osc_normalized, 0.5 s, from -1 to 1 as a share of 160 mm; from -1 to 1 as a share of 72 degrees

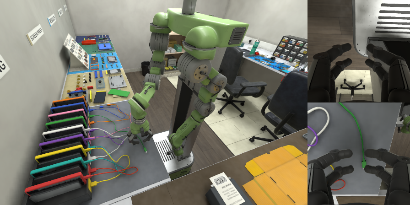R 344 234 862, 0 4 -100, -100 -1 0, 21, tips 19 -18 130, 18 18 131, -18 19 130, -18 -18 131. L 18 198 462, -27 0 -96, 0 -100 0, 30, tips 18 23 147, 18 -23 147, -18 -23 147, -18 23 147. Base. Camera 457 675 1495, -29 -72 -63, -94 35 4

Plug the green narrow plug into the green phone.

[-0.065, 0.099, 0.001, -0.001, -0.001, 0.055, 0.67, 0.000, 0.000, 0.000, 0.000, 0.000, 0.000, 0.000, 0.000, 0.000, 0.000, 0.000, 0.000, 0.000, 0.002, 0.000, 0.000, 0.000, 0.000, 0.52, 0.000, 0.000, 0.000, 0.000, 0.000, 0.000, 0.000, 0.000, 0.000, 0.000, 0.000, 0.000, 0.000, 0.000, 0.000]
